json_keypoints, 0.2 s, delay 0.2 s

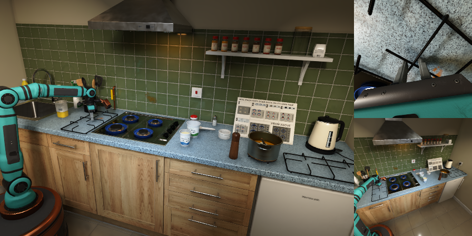R 655 -28 33, 0 0 -100, 44 90 0, 27. Base. Camera -335 -1601 720, 76 55 -36, 59 -80 3
{"arm": {"points": [655.3, -27.1, 153.1, 644.4, -48.8, 33.2, 665.5, -6.3, 33.0]}, "base": [0.0, 0.0, 0.000]}

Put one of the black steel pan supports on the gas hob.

{"arm": {"points": [656.8, -44.4, 223.2, 652.2, -53.9, 103.2, 661.2, -35.8, 103.1]}, "base": [0.0, 0.2, 0.000]}
